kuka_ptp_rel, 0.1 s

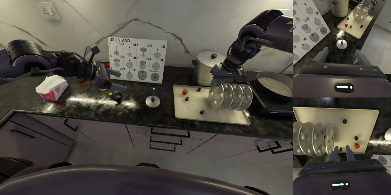R joints 123 45 -124 87 -77 18 121, 563 -309 1052, 12 -2 -99, -12 99 -3, 24. L joints -30 101 37 127 -38 20 88, 473 165 1114, 38 -66 -64, -87 -50 0, 90. Torso joints 744. Base. Head 6 52. Camera 130 8 1448, 61 7 -79, 11 -99 0

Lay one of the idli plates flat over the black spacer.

R: PTP_REL {A1 0.24, A2 0.72, A3 -0.74, A4 -2.10, A5 -0.22, A6 0.46, A7 -0.88}
